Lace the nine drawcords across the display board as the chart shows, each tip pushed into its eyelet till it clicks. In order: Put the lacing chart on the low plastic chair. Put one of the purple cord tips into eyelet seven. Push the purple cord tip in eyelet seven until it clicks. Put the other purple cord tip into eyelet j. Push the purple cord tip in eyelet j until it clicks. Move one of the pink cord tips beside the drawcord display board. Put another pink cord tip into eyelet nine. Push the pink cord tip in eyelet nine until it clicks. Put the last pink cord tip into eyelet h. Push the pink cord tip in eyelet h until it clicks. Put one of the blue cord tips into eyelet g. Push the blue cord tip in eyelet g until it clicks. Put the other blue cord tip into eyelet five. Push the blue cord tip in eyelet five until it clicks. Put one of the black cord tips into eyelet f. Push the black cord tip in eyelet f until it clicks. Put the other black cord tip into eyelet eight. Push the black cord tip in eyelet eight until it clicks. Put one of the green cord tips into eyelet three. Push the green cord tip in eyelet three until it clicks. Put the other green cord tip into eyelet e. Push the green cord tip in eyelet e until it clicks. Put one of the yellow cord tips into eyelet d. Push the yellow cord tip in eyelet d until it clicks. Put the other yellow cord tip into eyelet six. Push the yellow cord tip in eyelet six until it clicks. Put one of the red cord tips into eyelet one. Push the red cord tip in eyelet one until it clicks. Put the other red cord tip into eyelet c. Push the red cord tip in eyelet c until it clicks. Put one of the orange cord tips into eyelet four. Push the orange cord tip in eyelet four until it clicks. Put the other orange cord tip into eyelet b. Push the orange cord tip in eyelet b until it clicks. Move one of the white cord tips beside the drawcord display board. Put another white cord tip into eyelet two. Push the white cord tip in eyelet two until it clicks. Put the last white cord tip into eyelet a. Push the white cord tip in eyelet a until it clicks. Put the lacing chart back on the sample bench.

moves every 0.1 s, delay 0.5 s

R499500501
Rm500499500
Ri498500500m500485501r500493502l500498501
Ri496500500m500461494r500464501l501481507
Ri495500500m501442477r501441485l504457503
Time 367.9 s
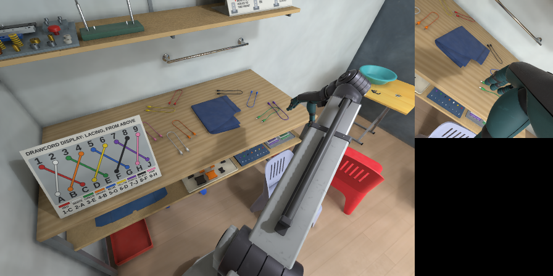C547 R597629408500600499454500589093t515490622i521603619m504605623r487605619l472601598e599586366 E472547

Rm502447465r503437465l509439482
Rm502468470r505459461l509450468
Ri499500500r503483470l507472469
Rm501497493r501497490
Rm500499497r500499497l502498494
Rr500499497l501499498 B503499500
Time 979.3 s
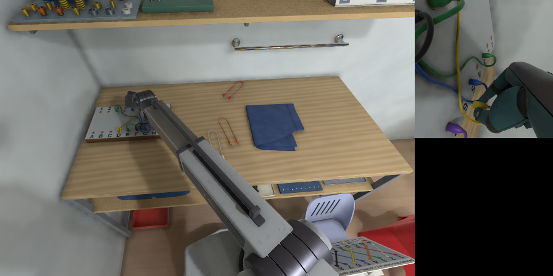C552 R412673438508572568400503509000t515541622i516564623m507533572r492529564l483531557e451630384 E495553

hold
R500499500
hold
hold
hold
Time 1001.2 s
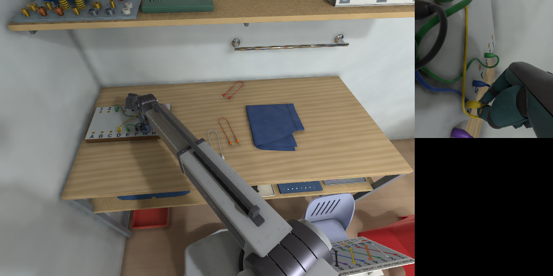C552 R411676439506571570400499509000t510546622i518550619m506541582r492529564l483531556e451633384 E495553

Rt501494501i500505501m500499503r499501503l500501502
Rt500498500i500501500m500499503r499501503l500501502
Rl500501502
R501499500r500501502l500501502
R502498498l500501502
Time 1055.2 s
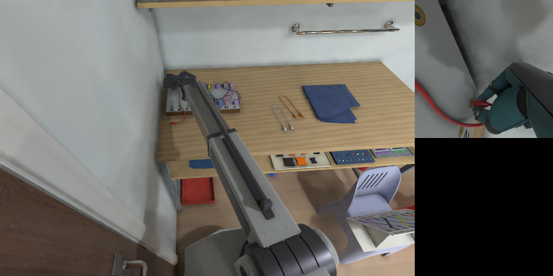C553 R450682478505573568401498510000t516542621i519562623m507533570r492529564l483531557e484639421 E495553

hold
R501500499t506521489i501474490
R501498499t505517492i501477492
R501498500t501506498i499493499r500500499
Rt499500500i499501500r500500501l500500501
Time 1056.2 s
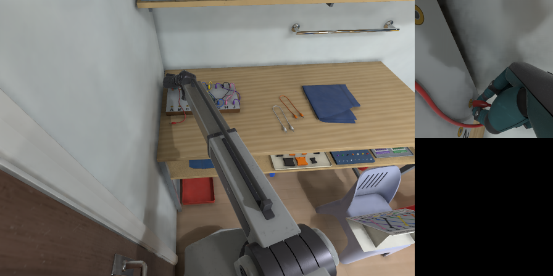C553 R451681478506573568401498510000t517540622i518563623m507533570r492529564l483531557e484639421 E495553

hold
Rt500495500i499500500m500501506r500500504l500501504
R501499500t499495500i498498499m500502509r499501507l500501506
R501497499i497497499m500502509r499500505l500501510
R500495499501501499500t499497501m500502508r500500506l500500506
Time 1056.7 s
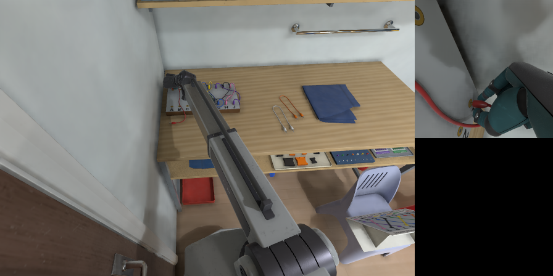C553 R451681478506573568401498510000t516538621i519566623m507533570r492529564l482531557e484639421 E495553

R499495499i499499500m500502507r500500505l500501503
R499495499501500499500m500501503r500500504l501500505
Rm499501504r500501503
Rr500501502l500501502
Rt500503500i500501500m500501503r499502502l500501503
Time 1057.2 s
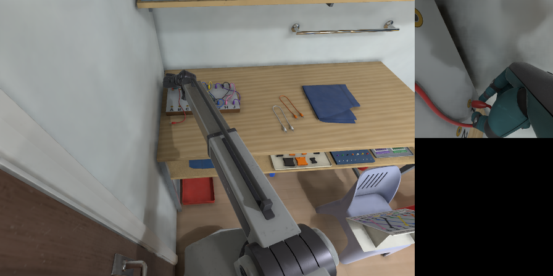C553 R450680478507573568401499511003t515532622i516565622m507535581r492529572l482531565e484638420 E495553

Rt500506500i500498500
Rm500500501
Rt500505500
Rt500505500i500497500
Rt500505499i501496499
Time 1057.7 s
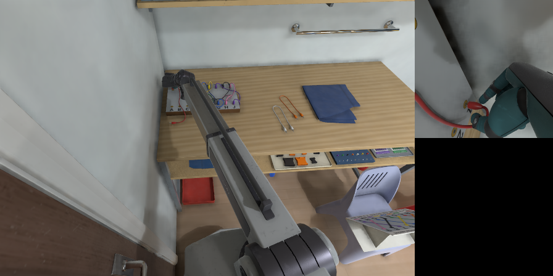C553 R450679478507572569401500511004t515532622i516565623m506536586r492531577l482532568e483637420 E495553

Rt500505499i501495499
R501499500t500503500i500499500
Rt500508497i500494499m500499498r500499498l501500499
Rt501513494i501488497m500498496r501499496l501499496
Rt501516492i502486496l502499496
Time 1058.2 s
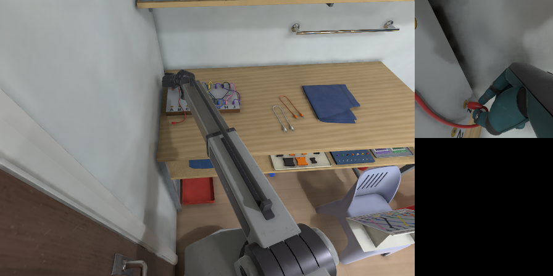C553 R450679478507572569401500511000t515539623i516561622m506536587r491532578l482532570e483637420 E495553

R502500501t502517492i503485495m501498496r500499496l502499496
Rt502518493i503484495m501498496r500499496l502500496
R502500500m501498496r500499496l501499496
Rt501519492i502483494m500498496r500499496l501499496
R502502500t502522490i503480493m500498496r500499496l501499496
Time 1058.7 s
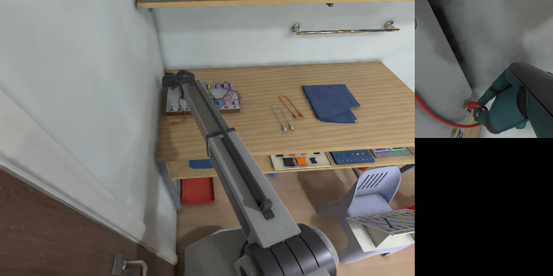C553 R450679478507572569401500511000t516540622i516559622m506536585r492531576l482531567e483637420 E495553

Rt502525488i503477491m500498496r500499496
R501503501t503527486i505475489m500498496r500499496
R501504501t504528485i505475489m500498496r500499496l500501499
R502505500i504474489r500500496l500501499
R502505500m500498496r500500496l500501499
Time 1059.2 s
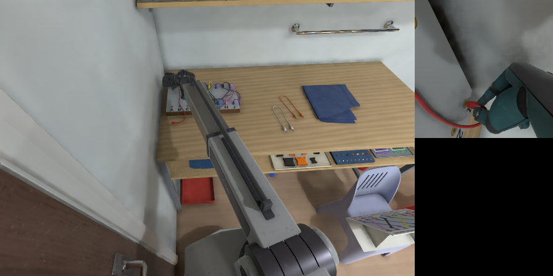C553 R450679478507572569401499511000t516541622i516558621m506536584r492529571l484530561e483637420 E495553

R502506501
R502507501
R502508501t504528486m501499496r500500497
R502509501
R502509501
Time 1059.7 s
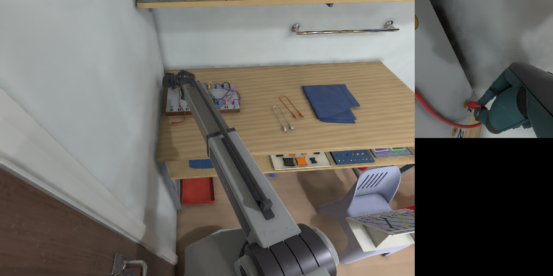C553 R450679478507572569401499511000t515541622i516558621m506535582r492529566l484531558e483637420 E495553

R503510501
hold
Rm500499496
R502510502
hold
Rm500499496
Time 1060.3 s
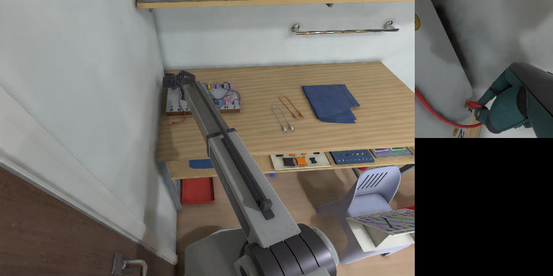C553 R450678477507572569401499512000t514542622i516558621m506536581r492528565l483531557e483636419 E495553

R501509502
R500508502m500499496
R501508501m501499496
R502507500
R503507500
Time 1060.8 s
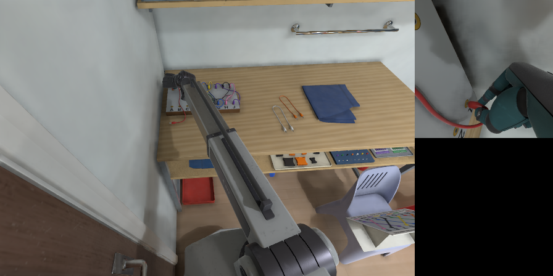C553 R450678477507572569401498512000t513542622i516558622m506536579r492528565l483531557e483636419 E495553

R504507501m500499497
R504507502
R503507503
Rm500499498
R502507503
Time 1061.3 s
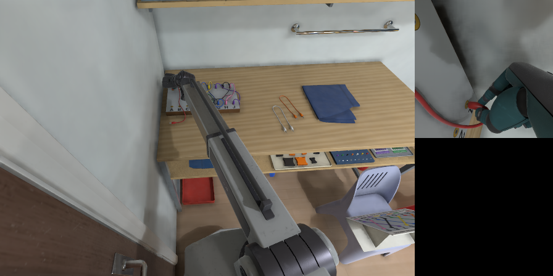C553 R450678477507572569401499512000t513542622i516558621m507535575r492528565l483531557e482636419 E495553

R502508502
R502508501m500499498
R502508500
hold
R503509501
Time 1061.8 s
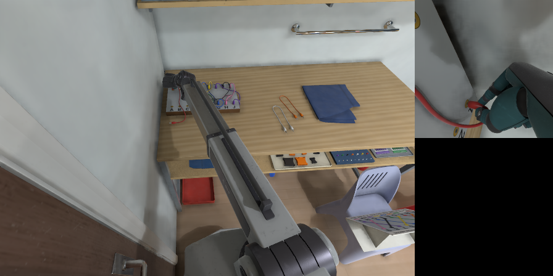C553 R450678478507572569401499512000t513542622i516558622m507534572r492528565l483531557e483636419 E495553

hold
hold
R501505502
R500503502
R501503500
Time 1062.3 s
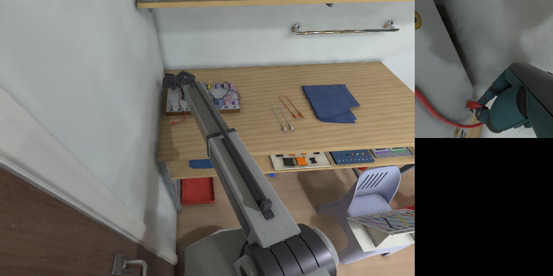C553 R450678477507572569401499512000t512542622i516559622m507533571r492528565l483531557e483637419 E495553

R502503498
R503503499
R504503501
R504503502
R504504503
R502504504
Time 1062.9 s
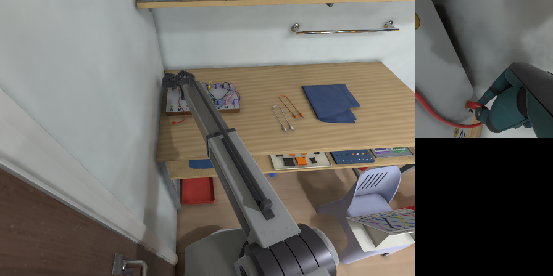C553 R450680478507572569401499511000t513542622i516558622m507533571r492528565l483531557e483638420 E495553

R501504503
R501505501
R502506499
hold
R502507501
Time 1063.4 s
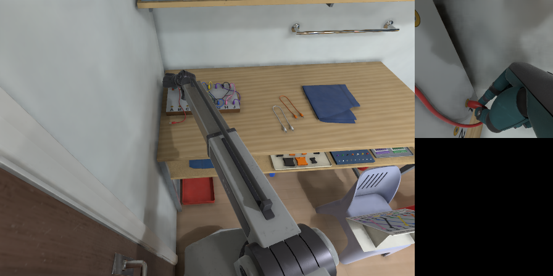C553 R450680479507572569401499511000t514542622i516558622m507533571r492528565l483531557e484638421 E495553

hold
hold
R502501501t506529484i506471487
R502497501m500499499
R502497501t504520490i504479492m500500502r499501502l500500502
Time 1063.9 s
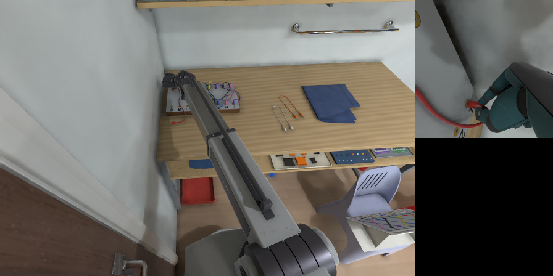C553 R450678478507572569401499512000t513542622i516558622m507533571r492528565l483531557e483636419 E495553

R502497500t502503497i501494498m500501509r500499505l500500506
R502498500t501490500i499505501m500502513r499501509l499501511
Rt500488500i499506501m500501509l499501508
Rt500488500i499506501m500501504r499501505
Rt500494500m499502505r500501503l500501502
Rt500499500i500501500r500501503l500501502
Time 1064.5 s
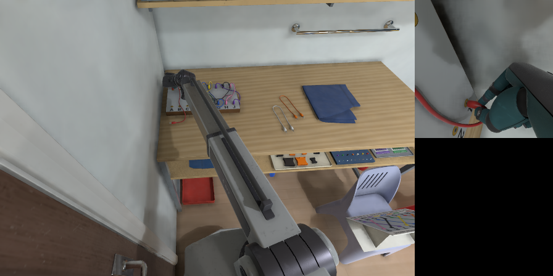C553 R450679478507572569401499511000t514542622i516558621m507533572r492529566l483531558e484637420 E495553

Rl500501502
R500501500i500499500r500501502l500501504
R499502499t500502500i500501500r500501501
R499501499t500505500i500499500
Ri500497499
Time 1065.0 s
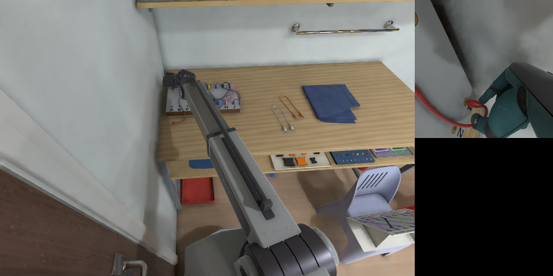C553 R451679478507572569401500511005t515530622i515565623m506535584r491530576l482532567e484637420 E495553

Rt500504500i501496499
Rt500504500i500498500
Ri500503501
Rt500503500
Rt500504500i500499500
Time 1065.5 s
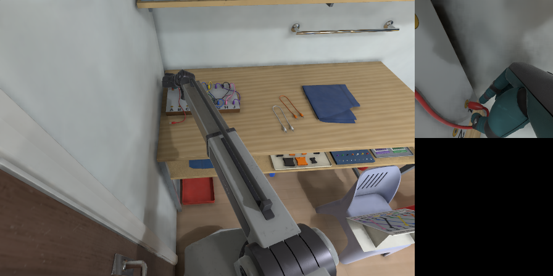C553 R450679478507572569401500511002t515533622i515565623m506536587r491531578l482533570e483637420 E495553

Rt500504500i500496499
Rt500504500i500495499
Rt500499500i500499500
Rt501508497i501493499m501499498r500500498l501499499
Rt502516492i502485496m501498496r500499496l501499496
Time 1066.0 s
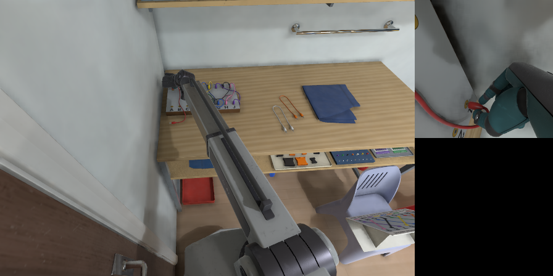C553 R450679478507572569401500511000t515538622i516564623m506536587r491531579l482533570e483637420 E495553

Rt503522489i504479493l502499496
Rm500498496r500499496l502499496
Rt503523489i504478492m500498496r500499496l502500496
R503501501t502525488i502475490m500498496r500499496l501499496
Rt503527485i503472488m500498496r500499496l501499496
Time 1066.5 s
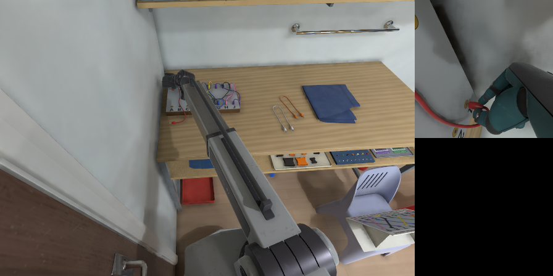C553 R450679478507572569401500511000t515540622i516561622m506537586r491531578l482532570e483637420 E495553

R502501500t504528485m500498496r500499496l500499496
R502502500i505472488r500499496
R502503501m501498496r500499496l500500497
R502504501m501499496r500499496
hold
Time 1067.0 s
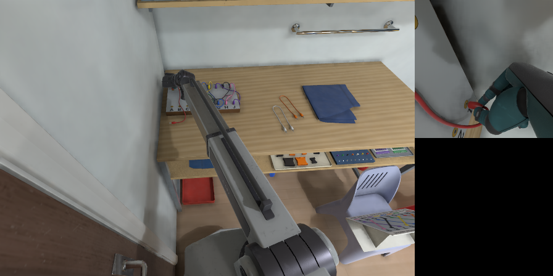C553 R450679478507572569401499511000t516541621i516559622m506536584r492530572l484531563e483637420 E495553

R502504501m500499496r500500496l500501499
R502505501
Rm500499496
R502505501
R502506501m500499496r500501498
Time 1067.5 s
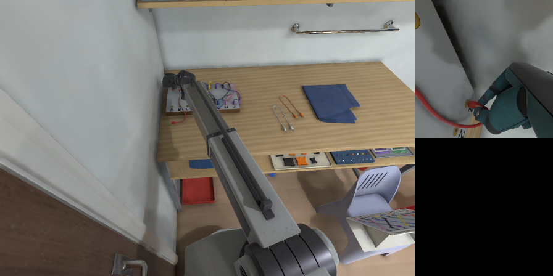C553 R450680478507572569401499511000t516542621i516559622m507535581r492528567l483530558e483638420 E495553

R502507501m500499496
hold
R502507502m501499496
hold
Rm500499496
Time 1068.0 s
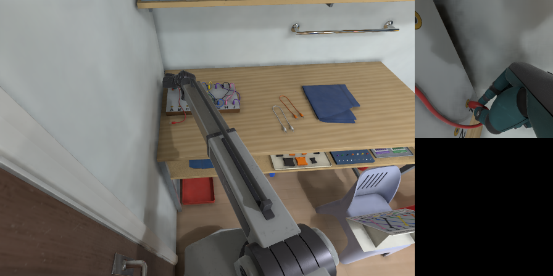C553 R450678477508572569401499512000t515542621i516560622m506535578r492528565l483531557e483636419 E495553

hold
hold
R502501501
R502500501t503519490i504479492m500500502r500500502l501500503
R502500501t501502497i501493498m500501506r499501506l500500504
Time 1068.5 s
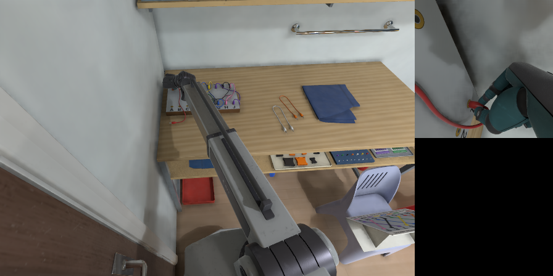C553 R450679477508572569401499512000t515542621i516560622m507534573r492529564l483531557e483637419 E495553

R502499500t500490500i499503500m500503512r499500509l500500510
R502496498t499488501i497504500m500502510r499502510l499501511
R502490495t499488502i498504501m500503508
R502483490498502500500t499494501m500501506r500501503l500501505
R502480486494505500500t500499500i499500500r500501502
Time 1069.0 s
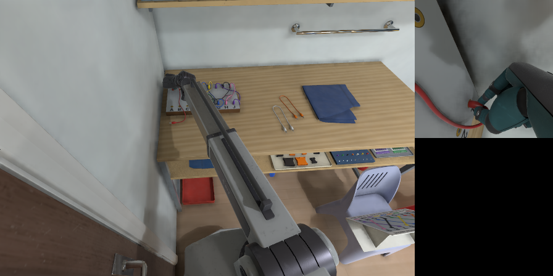C553 R450680478507572569401499511000t516542621i519561622m507533573r492529567l483531558e484638420 E495553

R503482484491508501500t500501500l500501502
R505487483489510502500
R506490483487511503500
R506494483486512504500
R507496485486512504500
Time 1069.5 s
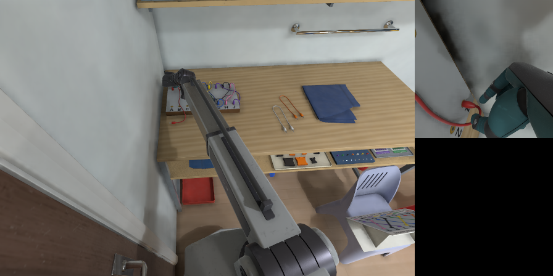C553 R451674474509575566401500514005t515530622i515565623m507536586r491531577l482532569e483631416 E495553

R507497486486512504500
R508498486487512505500
R508499486487512506500
R508499487488512507500
R508500487488512507500
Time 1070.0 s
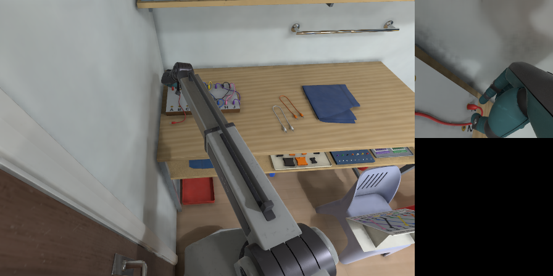C553 R455670463516590540407500537004t515531622i515564622m507536587r491532579l482532570e483622412 E495553

R509500486488512508500
R509500487488512508500
R509500487489512508500
R509501486489512509500
R509501486490512510500
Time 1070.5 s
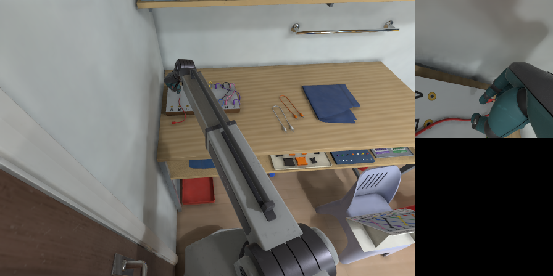C553 R458670454511598515418501558004t515531622i515564622m507536587r491532579l482532570e486619410 E495553

R510501486490512510500
R510501486491512511500
R510501486491512511500
R510501486492512511500
R510501486492513511500
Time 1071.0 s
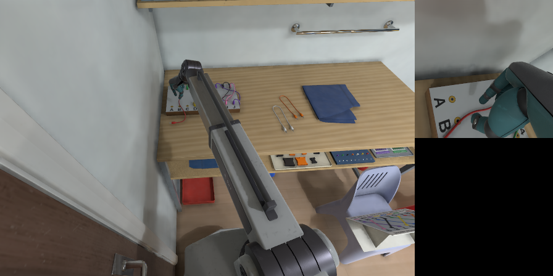C553 R462670446497600495432501574004t515531622i515564622m507536587r491532579l482532570e493619407 E495553

R510502485493512512500
R509502484494512513500
R509502485494512513500
R509503485494512513500
R509505484495512513500
